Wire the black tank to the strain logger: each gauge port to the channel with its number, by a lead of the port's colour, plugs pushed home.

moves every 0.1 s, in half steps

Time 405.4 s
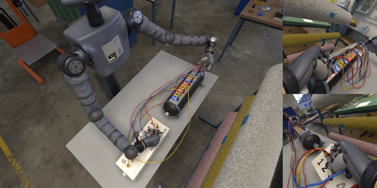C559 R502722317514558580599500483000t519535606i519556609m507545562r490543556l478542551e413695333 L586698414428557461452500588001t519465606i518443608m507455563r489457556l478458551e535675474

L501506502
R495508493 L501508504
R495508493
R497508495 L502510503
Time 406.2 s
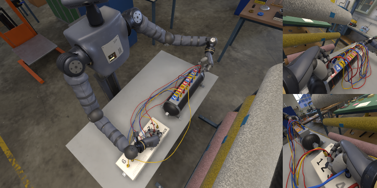C559 R502723317514559580599500483001t519535606i518556609m507545562r490543555l478542551e413695333 L586699415428557460452501588001t519465606i519443608m507455563r489457556l478458551e535675473

hold
hold
hold
hold
hold
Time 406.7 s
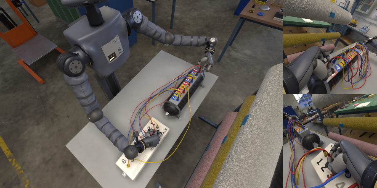C559 R502723317514559580599499483000t519535606i518556609m507545562r490543555l479542551e413695333 L586699415428557460452501588001t519465606i519443608m507455563r489457556l478458551e535675473

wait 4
R498504497t502523485i505478483 L499504503t500485492i503516488
R499502498t501517490i504484488m500499503r500499502l500499501 L498502501t500495498i501506497
R499500498t499506497i501495495m500498507r500499504l501498505 L500500500t500501500i500499500
R499500498500500500500t499497500i500504498m499499507r500498508l500499506 L500500500503500498500t500502500i499498500
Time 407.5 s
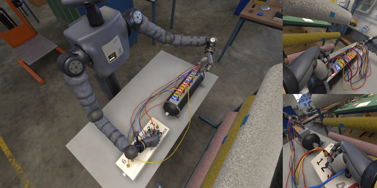C559 R502723317513559580599500483000t519535607i518557609m507544565r490542557l479541552e413695333 L586699415428557461452500588002t518465606i519443608m507455563r489457556l478458551e534675474

R501496497488500501500t499496500i500505498m499499506r500499505l500498508 L500496500508500487500t500504501i499497500
R501494497475500505500t499496500i499505499l500499506 L499492498514500474500
R499490498467500505500m500500502r500500502 L499490498516500467500t500502500i500498500r500500501
R498488501465498505500t499499500i500501500m500500502 L497490499517500469500t500499500i500498500m500501505r500500503l500500503
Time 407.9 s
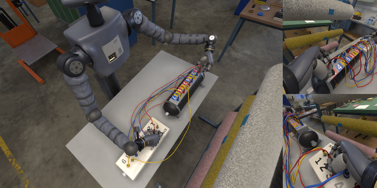C559 R502722316512572569599500483007t518531606i518562607m506543571r490541563l479539560e410695333 L586698415439572467452500588007t518469607i518440608m507455563r489457556l478458551e532675478

R500488500465498505500m500500502r500500502 L497492499517498469500m500502507r500502506l500501504
R501492502466500506500i500499500m500500502r500500502 L499492498517500469500m500502508r500501503l501502506
R501494502464500508500t500501500 L499492498517500469500t499500500m500500506r500502505l501502504
R499492503463500506500 L500492500516500467500m500500504r501502503l500500502
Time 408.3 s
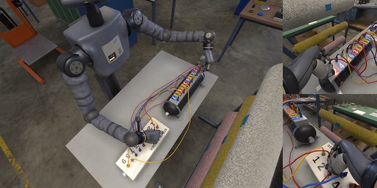C559 R502721315507588546599500484007t517531606i518562608m506543573r490541565l479539560e407695333 L587697415458588478452499588005t518468607i518438608m507457572r490458561l478460557e530675484

R499490503465500505500 L499492498516500467500r501502503l500500502
R499492503467500505500 L497492499516500470500r500500502
R500496500481500504500 L499496498509500482500m500500501r500500502l501501502
hold
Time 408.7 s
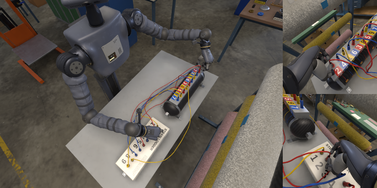C559 R502719315504596526599500484006t517532606i518562608m506543573r490541566l479539560e405695333 L587696415477596487452500588006t517468607i518438608m507457573r490460565l478460559e528674488

Lr500500501
R500500500500500500500 L500500500
hold
hold
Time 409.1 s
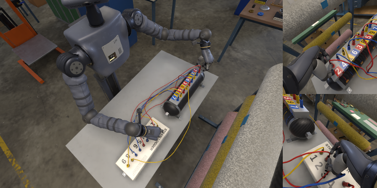C559 R502719315504597525599500484006t517532606i518562608m506543573r490541566l479539560e405695333 L587696415477597487452500588006t517468607i518438608m507457574r490460566l479461560e528674488

hold
L500502500
hold
L500502500
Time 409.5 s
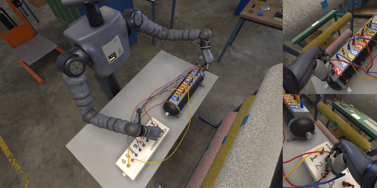C559 R502719315504597525599500484006t517532606i518562608m506543573r490541566l479539560e405695332 L587696415477597487452500588006t517468607i518438608m507457574r490460566l479461560e528675488

hold
hold
R502500503t500503500i500496500 L496498501t500496500i500505500
R503500505t500504500i500495500 L494496502t500495500
Li501506500
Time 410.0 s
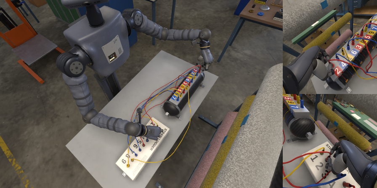C559 R502720315504597525599500484004t517533607i518561608m506543573r490541566l479539560e405695333 L587696415477597487452500588003t517466607i518440608m507457574r490460566l479461560e528675488

Rt500503500i500495500 Li501506500
Ri500495500 Li501506500
R499500498t500502500i500495500 Lt500501500i500501500
R498500497t500502500i500500499 L502500499t501495497i501507496m500500499r500500499l500500499
